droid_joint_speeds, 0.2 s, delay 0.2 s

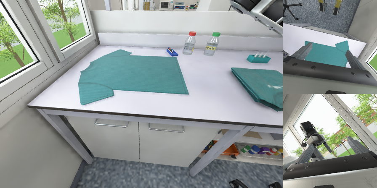R joints 93 38 -70 84 14 41 -55, 488 -24 493, -2 90 44, 86 24 -45, 110. L joints 154 6 -124 50 152 -116 39, 395 86 464, 0 0 -100, 0 100 0, 110. Torso joints 416. Base. Head 6 41. Camera 124 8 397, 75 7 -66, 10 -100 0

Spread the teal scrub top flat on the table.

[-0.74, 0.05, 0.50, 0.11, 0.70, -0.91, 1.57, 0.00, -0.01, -0.03, 0.00, -0.09, 0.00, -0.05, -0.02, 0.00, -0.011, 0.000, 0.000, 0.00, 0.00, 0.00]
